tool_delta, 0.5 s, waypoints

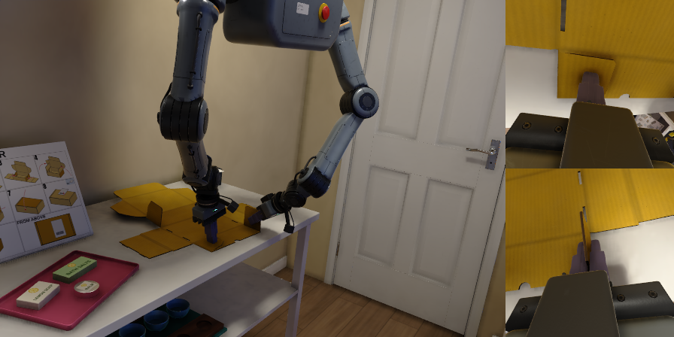R 56 575 1453, -58 66 48, 64 0 77, 6. L -73 589 1307, 13 98 16, 62 -21 75, 0. Base. Camera 610, 2 26 96, 100 -9 0

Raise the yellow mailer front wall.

R497501503500499500494 L500511465509499508501 B500500500
